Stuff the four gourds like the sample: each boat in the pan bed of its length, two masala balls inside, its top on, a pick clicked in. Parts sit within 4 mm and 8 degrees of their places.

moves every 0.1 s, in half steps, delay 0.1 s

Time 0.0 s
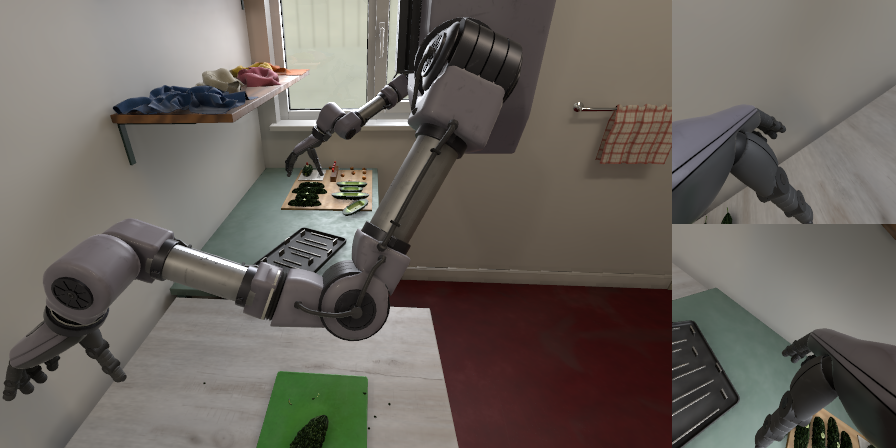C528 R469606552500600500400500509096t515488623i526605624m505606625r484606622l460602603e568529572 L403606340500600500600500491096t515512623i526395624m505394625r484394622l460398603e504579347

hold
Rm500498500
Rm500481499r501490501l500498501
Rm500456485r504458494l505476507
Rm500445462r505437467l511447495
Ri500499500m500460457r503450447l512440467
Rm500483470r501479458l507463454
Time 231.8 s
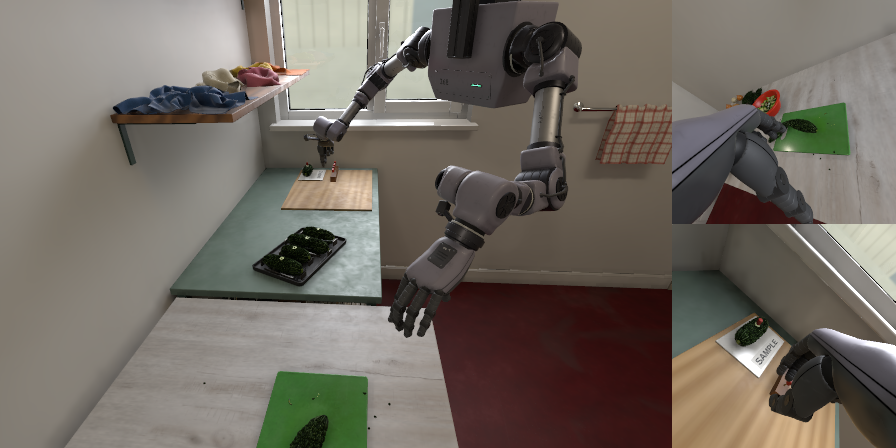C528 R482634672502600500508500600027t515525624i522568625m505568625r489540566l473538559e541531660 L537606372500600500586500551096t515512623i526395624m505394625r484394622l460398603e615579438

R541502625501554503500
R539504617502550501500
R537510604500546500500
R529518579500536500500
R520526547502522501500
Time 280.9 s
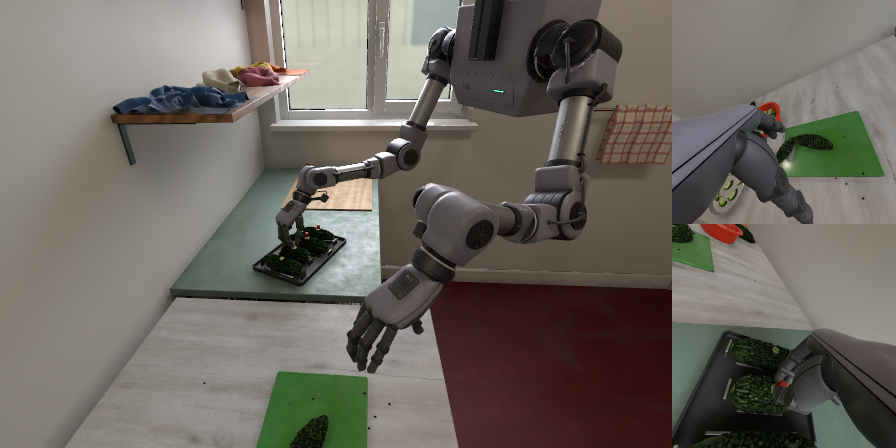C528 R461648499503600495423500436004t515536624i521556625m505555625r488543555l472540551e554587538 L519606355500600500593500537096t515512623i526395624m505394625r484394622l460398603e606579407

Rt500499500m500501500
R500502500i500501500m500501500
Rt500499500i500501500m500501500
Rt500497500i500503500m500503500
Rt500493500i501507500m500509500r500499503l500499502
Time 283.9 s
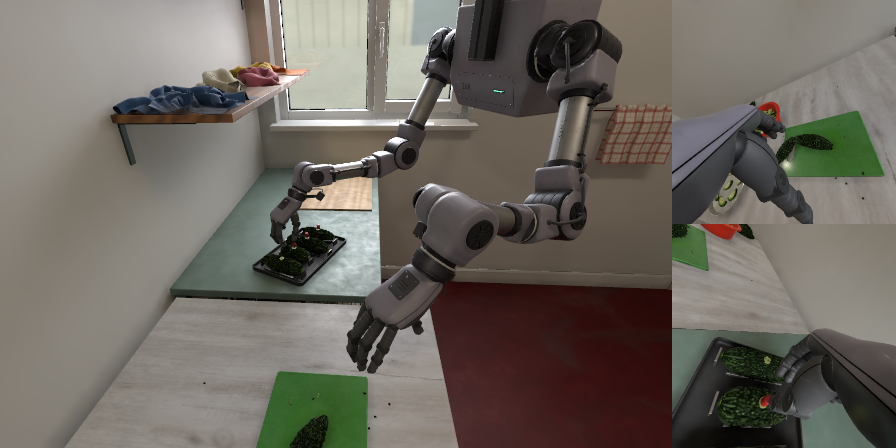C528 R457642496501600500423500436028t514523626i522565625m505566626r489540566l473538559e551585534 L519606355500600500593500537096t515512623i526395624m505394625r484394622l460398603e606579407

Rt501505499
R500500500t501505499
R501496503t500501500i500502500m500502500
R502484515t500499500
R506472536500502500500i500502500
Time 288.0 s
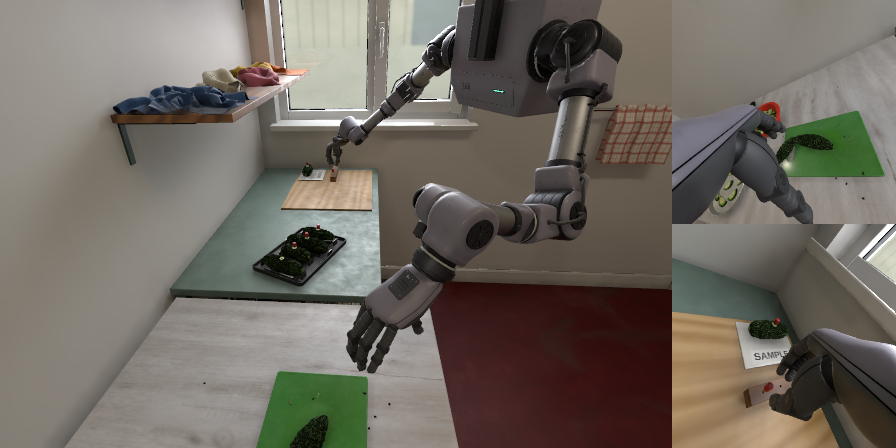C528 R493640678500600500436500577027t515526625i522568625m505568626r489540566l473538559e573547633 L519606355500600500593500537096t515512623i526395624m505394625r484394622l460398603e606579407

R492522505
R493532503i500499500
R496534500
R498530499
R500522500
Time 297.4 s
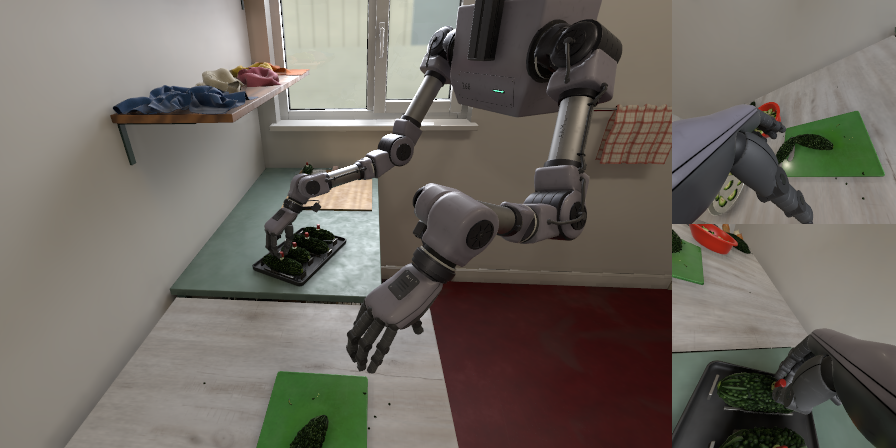C528 R454648485498600490423493436010t514534624i522561625m505558625r488543556l472540551e546580529 L519606355500600500593500537096t515512623i526395624m505394625r484394622l460398603e606579407

Rm500507500r500497506
Ri500502500m500504500r500497507l500499505
Rr500499505l500499504
Rr500500504l500499504
R500492500
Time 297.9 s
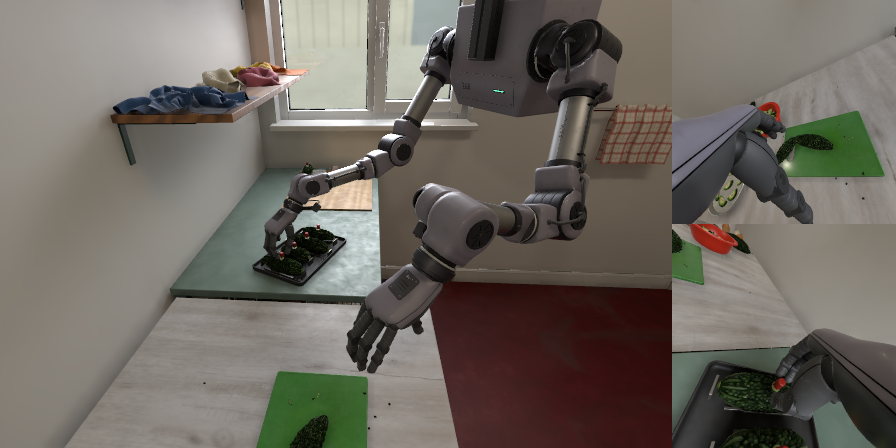C528 R454648485498600490423493436022t514528624i522566625m505565625r489540565l473538558e546580529 L519606355500600500593500537096t515512623i526395624m505394625r484394622l460398603e606579407

R500480500t501500500
R500474500
R500474500
R489482491505500499500
R472494476516500496500
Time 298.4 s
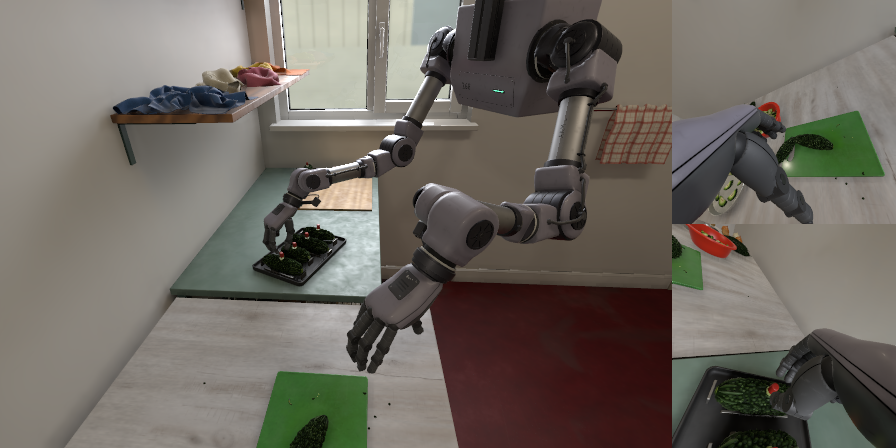C528 R453643484499600492423494436022t515528624i522565625m505565625r489540566l473538559e546580528 L519606355500600500593500537096t515512623i526395624m505394625r484394622l460398603e606579407

R467502470518500497500
R481508481
R500516500
R510520506
R511520505
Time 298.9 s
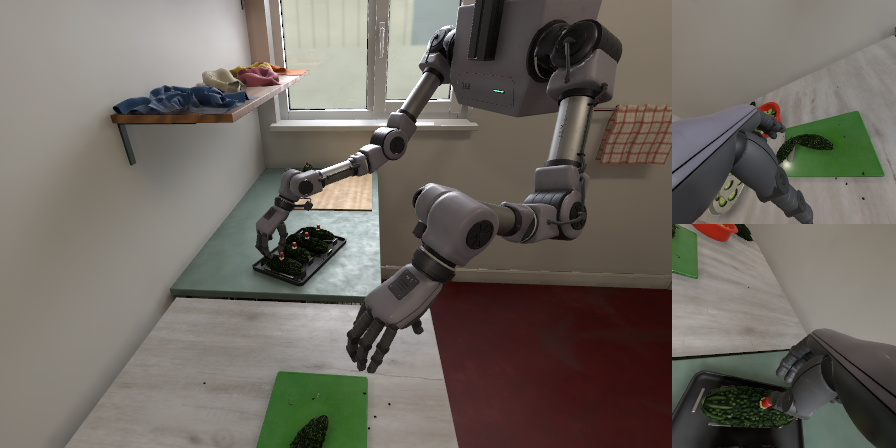C528 R449644481500600500423500436020t516530624i522565625m505566625r489540566l473538559e539574523 L519606355500600500593500537096t515512623i526395624m505394625r484394622l460398603e606579407

R516526505t499498501
R517528506
Rt499494502
R511520505t499492502
R506510501t499490503
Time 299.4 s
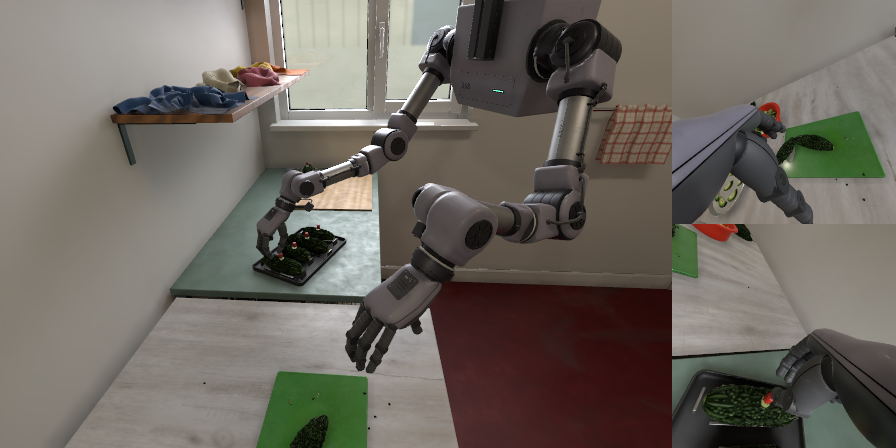C528 R449644481500600500423500436017t515534623i522565625m505566625r489540566l473538559e540574523 L518606355500600500593500537096t515512623i526395624m505394625r484394622l460398603e606579407

R500498500t499489503
R498486499t499490502
R497484501
R498488499t500501500
Rt501505499
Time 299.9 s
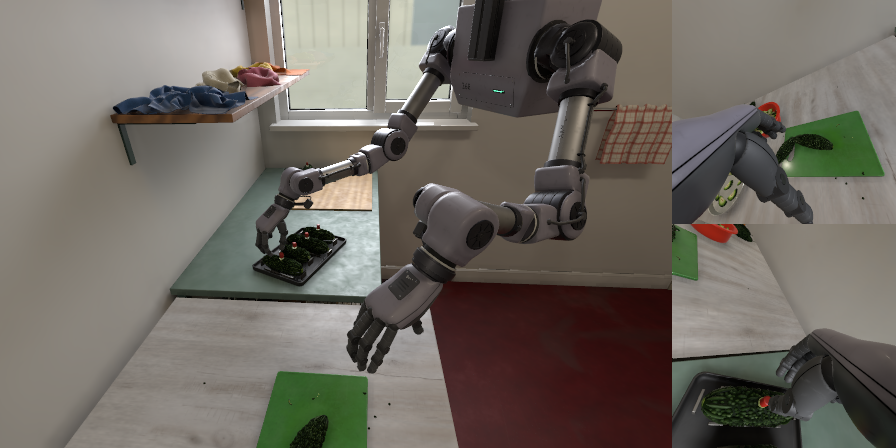C528 R449642481500600500423500436027t514523625i522565625m505566625r489540566l473538559e540574523 L519606355500600500593500537096t515512623i526395624m505394625r484394622l460398603e606579407

hold
hold
R500488500t500498500i500503500m500503500
R500474500t500494500i501507500m500507500
R500458500t500491500i501510500m500510500
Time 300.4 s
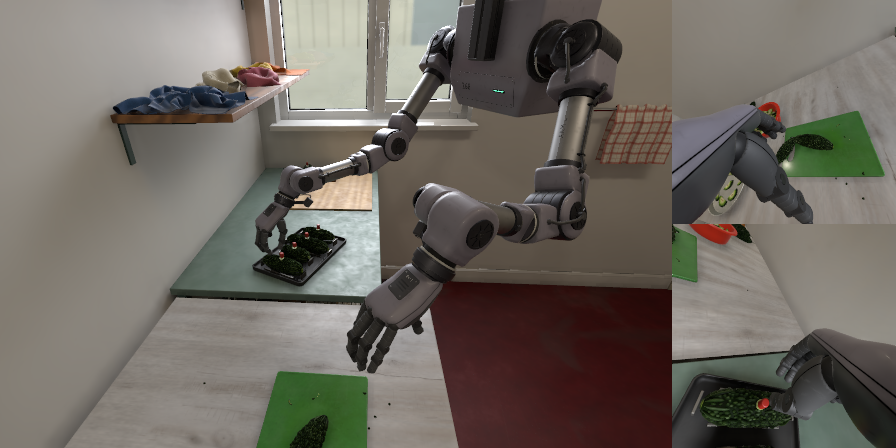C528 R449639481500600500423500436028t515525625i522568625m505569625r489540566l473538559e541575523 L519606355500600500593500537096t515512623i526395624m505394625r484394622l460398603e606579407

R500446500t500491500i501509500m500509500
R500436500
R500436500
R500446500
R500462500
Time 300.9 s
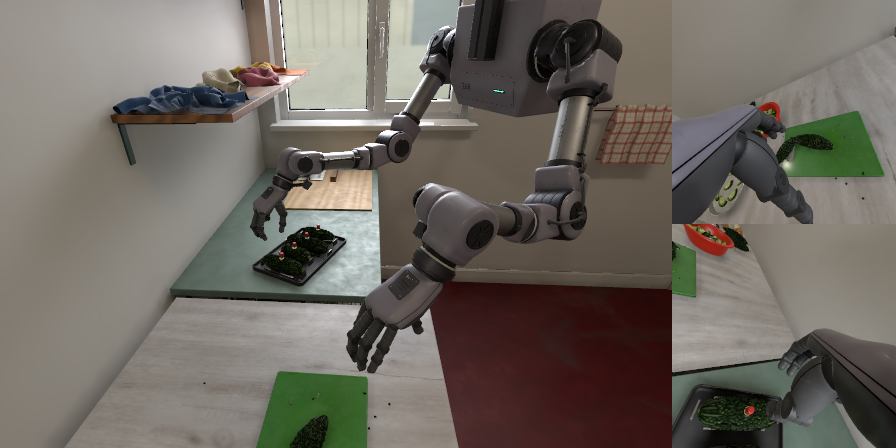C528 R449624481500600500423500436046t515516625i523577625m505577625r489540566l473538559e543576522 L519606355500600500593500537096t515512623i526395624m505394625r484394622l460398603e606579407

R500480500
hold
hold
hold
hold
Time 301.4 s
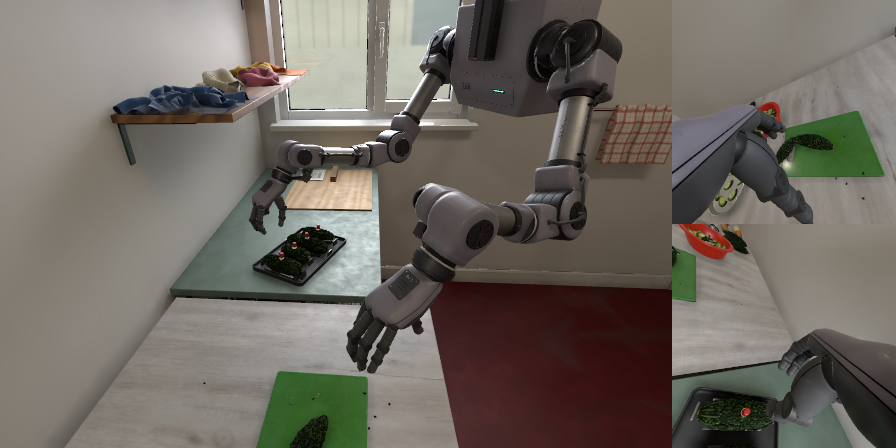C528 R449622481500600500423500436046t515516625i523577625m505578625r489540566l473538559e543575522 L519606355500600500593500537096t515512623i526395624m505394625r484394622l460398603e606579407

hold
hold
hold
hold
hold
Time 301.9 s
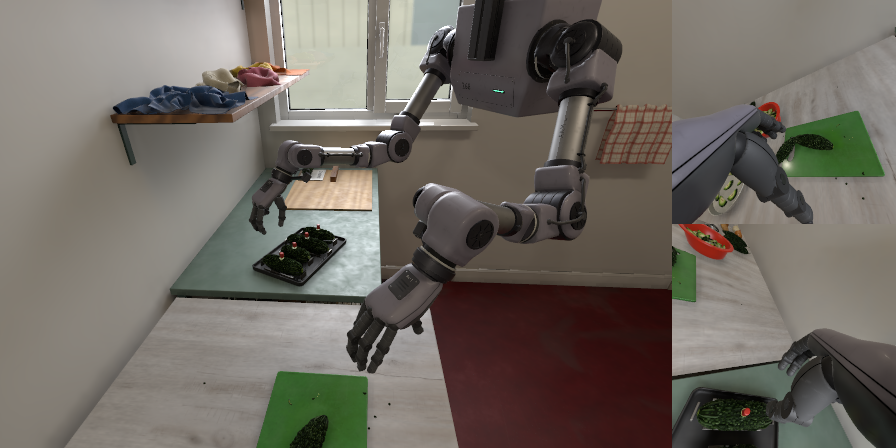C528 R449622481500600500423500436046t515516625i523577625m505578625r489540566l473538559e543575522 L519606355500600500593500537096t515512623i526395624m505394625r484394622l460398603e606579407

done
